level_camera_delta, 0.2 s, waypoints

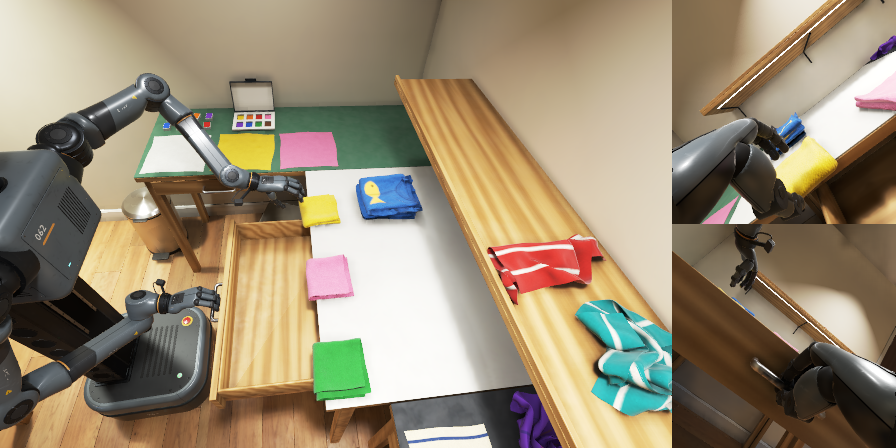R -350 1018 489, 72 69 8, 69 -72 8, 0, tips 17 45 121, 24 55 123, 6 53 123, -14 58 120. L -116 848 800, 52 85 5, -85 52 -8, 60, tips 17 -8 124, 27 -85 124, 6 -85 124, -16 -85 121. Base. Camera 1721, 4 77 64, 100 -5 0

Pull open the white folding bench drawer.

R493495498500501499500t505528484i499484493m500495497r500496499 L499499499500500500499t500500500m500500500r500500500 B500500500
